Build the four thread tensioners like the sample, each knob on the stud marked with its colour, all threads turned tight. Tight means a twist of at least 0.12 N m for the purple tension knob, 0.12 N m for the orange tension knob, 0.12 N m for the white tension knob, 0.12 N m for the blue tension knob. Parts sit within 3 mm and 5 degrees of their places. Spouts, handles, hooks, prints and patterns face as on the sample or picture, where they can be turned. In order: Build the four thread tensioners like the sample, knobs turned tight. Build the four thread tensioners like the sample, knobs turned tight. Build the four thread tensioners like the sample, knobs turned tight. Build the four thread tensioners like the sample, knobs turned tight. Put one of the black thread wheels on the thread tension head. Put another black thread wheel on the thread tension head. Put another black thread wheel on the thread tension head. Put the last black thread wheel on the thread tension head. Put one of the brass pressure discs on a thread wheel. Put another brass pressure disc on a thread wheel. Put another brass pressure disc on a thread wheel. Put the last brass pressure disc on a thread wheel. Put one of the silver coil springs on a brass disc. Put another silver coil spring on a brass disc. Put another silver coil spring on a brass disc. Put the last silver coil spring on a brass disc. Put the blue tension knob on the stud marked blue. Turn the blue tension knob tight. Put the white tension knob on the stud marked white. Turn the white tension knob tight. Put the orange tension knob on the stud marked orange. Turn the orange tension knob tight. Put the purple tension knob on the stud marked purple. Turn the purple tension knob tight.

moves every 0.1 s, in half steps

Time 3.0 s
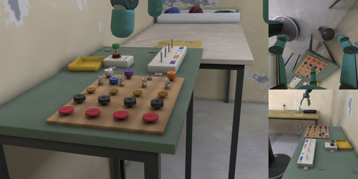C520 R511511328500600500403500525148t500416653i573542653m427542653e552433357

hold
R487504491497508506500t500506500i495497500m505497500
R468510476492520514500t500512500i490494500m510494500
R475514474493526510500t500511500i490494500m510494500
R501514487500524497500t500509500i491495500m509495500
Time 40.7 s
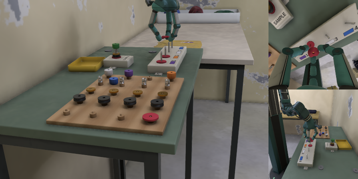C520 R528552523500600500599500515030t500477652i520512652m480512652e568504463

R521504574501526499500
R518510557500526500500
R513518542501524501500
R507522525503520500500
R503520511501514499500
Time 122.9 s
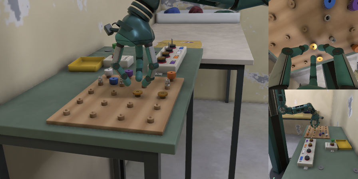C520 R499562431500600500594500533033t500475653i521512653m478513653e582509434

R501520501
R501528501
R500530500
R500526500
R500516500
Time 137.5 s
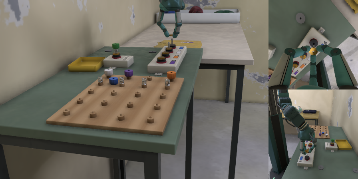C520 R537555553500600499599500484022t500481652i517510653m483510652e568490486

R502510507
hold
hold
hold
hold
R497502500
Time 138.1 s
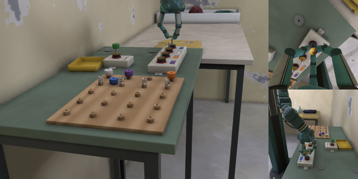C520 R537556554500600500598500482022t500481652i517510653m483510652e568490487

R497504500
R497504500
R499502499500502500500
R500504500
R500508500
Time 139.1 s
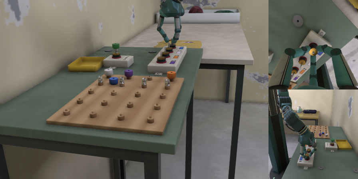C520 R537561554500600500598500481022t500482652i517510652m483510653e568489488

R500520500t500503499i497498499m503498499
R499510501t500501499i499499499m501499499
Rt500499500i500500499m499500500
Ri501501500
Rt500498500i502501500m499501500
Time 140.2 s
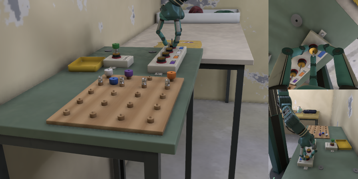C520 R537563554500600500598500481032t500476652i521512652m478512653e568489488

hold
R500488500t500505500i496498500m505497500
R499472499
R494456489500498500500t500505500i496497500m505497500
R485446475499496499500t500503499i496498498m505497498
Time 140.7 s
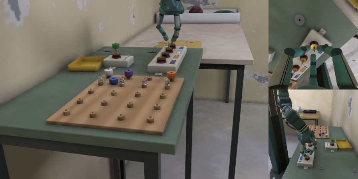C520 R536557552500600500598500482022t500481652i517510652m483510653e568491486

R473450459500494500500t500509496i488493494m512493494
R462464441500494500500t500501500i499499500m501500500
R452482426499494499500t500498501i502501502m497502502
R444494416499494499500
R443500412500494500500t500498501
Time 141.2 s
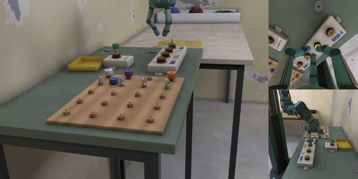C520 R524550535500600500599500488019t500482652i515509652m485509652e565499473

R444502410500494500500
R443502412499494501500
R443500412499494501500
R443500412500494500500
R443500412500494500500
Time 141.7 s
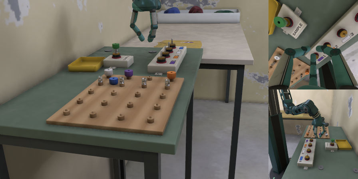C520 R509550511500600501600500493019t500482653i516509652m484509653e564504458

R443500412499494501500
R443500412499494501500
R443502412499494499500
R443500412500494500500
R441500413499494501500
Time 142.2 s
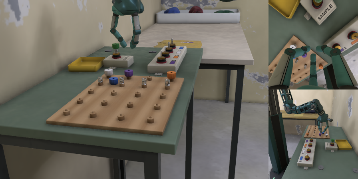C520 R495550490501600500600499498020t500482653i516509652m484509653e562506448

R443500412499494501500
R443500412500494500500
R444502413500494500500
R447510422499494501500
R453522430499494501500
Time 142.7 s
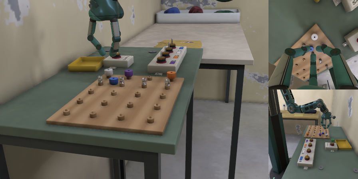C520 R478552466500600500600500504020t500482653i516509652m484509653e557506443

R464538445499492501500
R473548459
R482542472499494501500
R491530483
R495516493
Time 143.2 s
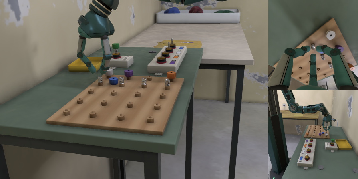C520 R473562457500600500600500509020t500482653i516509652m484509653e554505441

R500508500500498500500
hold
R501502501500500500500
hold
hold
R500514500
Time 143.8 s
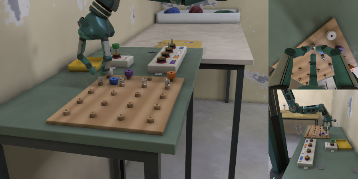C520 R473562457500600500600500510020t500482653i516509652m484509653e554505441

R500526500
R500526500
R499518499
R499510499
hold
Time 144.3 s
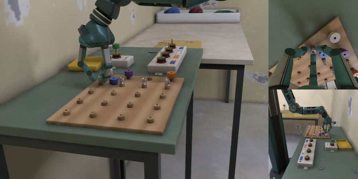C520 R472568457500600500600500510020t500482653i516509652m484509653e553505441

hold
Rt500503500i498499500m503498500
Rt500505500i496498500m505497500
Rt500505500
Rt500501500i499500500m502499499
Rt500503498i496498498m505497497
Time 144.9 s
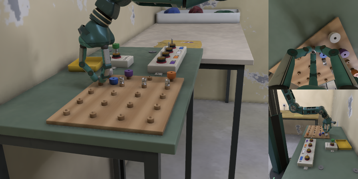C520 R472568457500600500600500510012t500486653i513507653m488507653e553505441

hold
Rt500504499i496497498
Rt500503499
hold
hold
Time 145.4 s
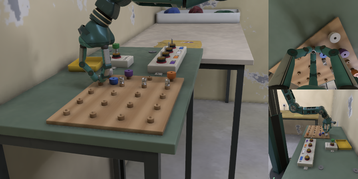C520 R472568457500600500600500510010t500487652i512507652m489506652e553505441

R500490500
R503476503
R510452509500502500500
R523436519500504500500
R540440534500506500500
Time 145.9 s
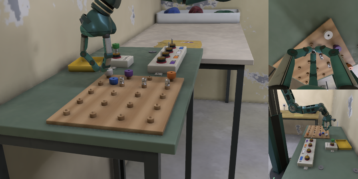C520 R474560458500600500600500509010t500487652i512507652m489506652e555506441

R556458549500508500500
R572478561500508500500
R581494569500506497500
R585500573500506497500
R582500573501508499500
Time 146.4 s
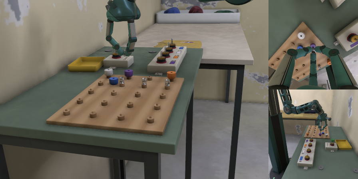C520 R494553475500600500600500502010t500487652i512507652m489506652e566508442

R584500572501508499500
R584502572501508499500
R578502566500508500500
R567500557500508500500
R553500546501506499500
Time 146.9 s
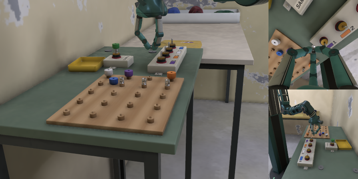C520 R515553492499600499600501494010t500487652i512507652m489506652e573509441

R540502537501506499500
R526506524500506497500
R515508514500506497500
R506506505
R501504501
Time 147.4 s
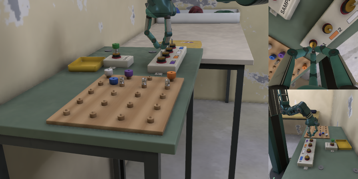C520 R521554498500600500599500490010t500487652i512507652m489506652e574509442

hold
hold
hold
R499502499
R499504499
R499508499
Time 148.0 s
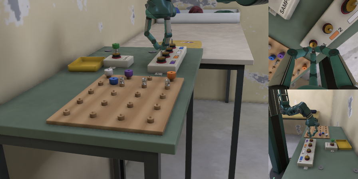C520 R521555498501600500599499490010t500487652i512507652m489506652e574509442

R500510500501500501500
R500510500
R500512500
R500516500
R500518500
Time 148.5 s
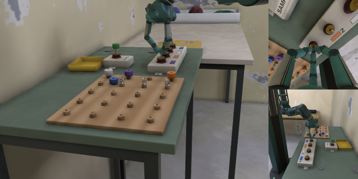C520 R521558498500600500599500490010t500487652i512507652m489506652e575509441

R500516500
R500512500t500502499i497498499m503499499
R500508500t500501500i499499500m501500500
Rt500499500i501500500m499500500
Rt500499500i501501500m499501500
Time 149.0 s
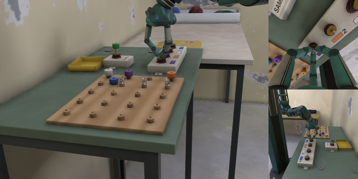C520 R521561498500600500599500490012t500486652i513508652m488507652e575509441

Rt500498500i502501500m498501500
Rt500497500i502501500m498501500
Rm497501500
Rt500498500
Rm498501500
Rt500499500
hold
Ri501500500
hold
R500498500
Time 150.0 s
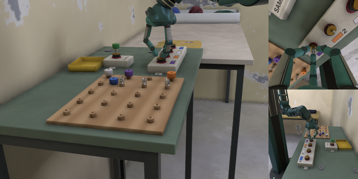C520 R521561498500600500599500490019t500482652i515509652m485509652e575509441

R500486500
R499472499
R493464490500498500500
R485466478500496500500
R473480461500494500500
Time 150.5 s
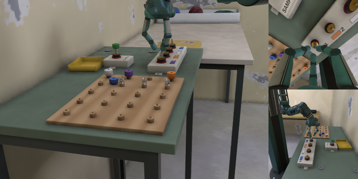C520 R520555497500600501600500491019t500482652i516509653m485509652e574509441

R464494448499492499500
R453500433499492499500
R447500424499492501500
R443500420499492501500
R444500419500492500500
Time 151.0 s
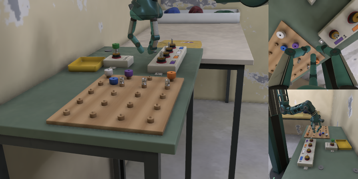C520 R507553478500600500600500498019t500482652i516509653m485509652e575509438

R443500420500492500500
R444500422499492501500
R449508429499492501500
R455518437499492501500
R465528449499494501500
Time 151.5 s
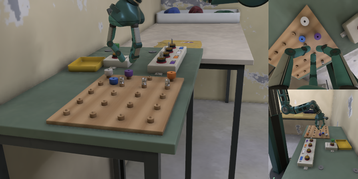C520 R493555459501600500600499506019t500482652i516509653m485509652e571509437

R473534461499494501500
R482530475500492500500
R491522486
R497512494499496501500
R499506499
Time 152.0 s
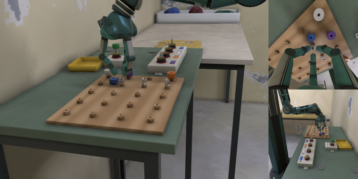C520 R488562453500600500599500511019t500482652i516509653m485509652e569509437

R500502500
hold
hold
R500514500
R501528501
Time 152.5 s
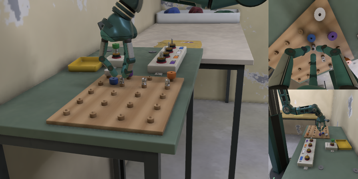C520 R488564452500600500599500511019t500482652i516509653m485509652e569509437

R501528501
R500520500
hold
hold
hold
Rt500505500i496497500m504498500
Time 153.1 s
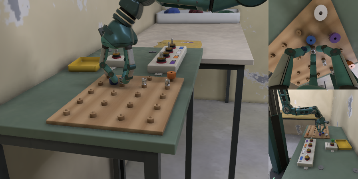C520 R488568453500600500599500511019t500482652i516509653m485509652e569509437

hold
Rt500505500i495497500m504498500
Rt500503499i496498498m503498498
Ri496498498m504498498
Rt500504499i495497498m505497498
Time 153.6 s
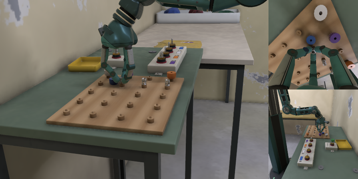C520 R488568453500600500599500511010t500487652i512507652m488507652e569509437

hold
Rt500504498
Rt500503498
hold
hold
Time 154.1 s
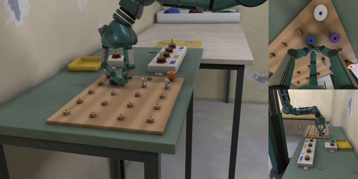C520 R488568453500600500599500511010t500487652i511507653m488507652e569509437

R500490500
R501476501
R508454512500502500500
R515436525500504500500
R526440546500506500500
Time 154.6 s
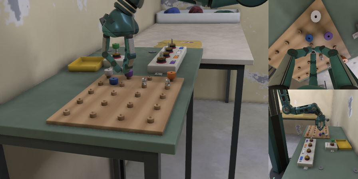C520 R490559455500600500600500510010t500487652i511507653m488507652e570509437

R537456564501506499500
R546478580501506499500
R553494590500506500500
R556500595500508500500
R555500594501508499500
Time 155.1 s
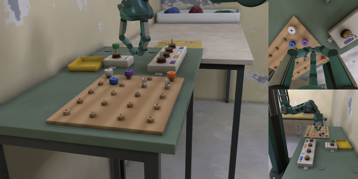C520 R502553476499600500600501503010t500487652i511507653m488507652e573509439

R553500595501506499500
R553500595501506499500
R555500597501506499500
R555500594501506499500
R550500587500506500500
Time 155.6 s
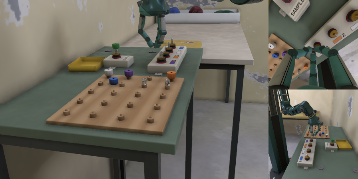C520 R517553501500600500600500498010t500487652i511507653m488507652e571508447

R544500576500508500500
R535500559501508499500
R527500544501506499500
R517504529501504499500
R509510517500504500500
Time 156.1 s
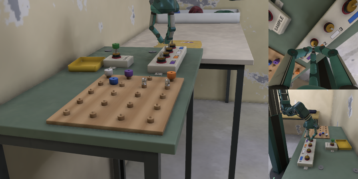C520 R526553516500600500600500492010t500487652i511507653m488507652e570506455

R503508508
hold
hold
hold
R499502499
R499506499
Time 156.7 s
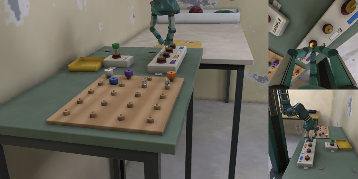C520 R526554517500600500600500491010t500487652i511507653m488507652e570506455

R499508499
R500508500
R500510500
R500512500
R500516500
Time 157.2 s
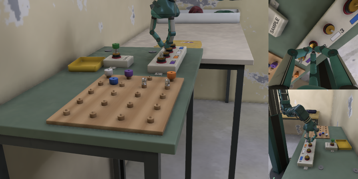C520 R526557517500600500600500491010t500487652i511507653m488507652e570506455

R500520500501500499500
R501518499
R500512500t500502499i496498498m503498498
R500506500t500501500i499499500m501499500
Rt500499500i501500500m499500500
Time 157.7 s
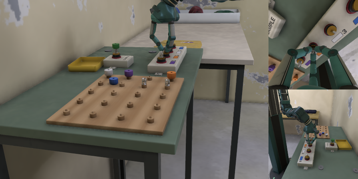C520 R526561517500600500600500491011t500487653i512507653m488507653e570506455

Rt500499500i501501500m499501500
Rt500498500i502501500m498501500
Rt500497500i502501500m498501500
Rt500497500i503502500m497502500
Rm498501500
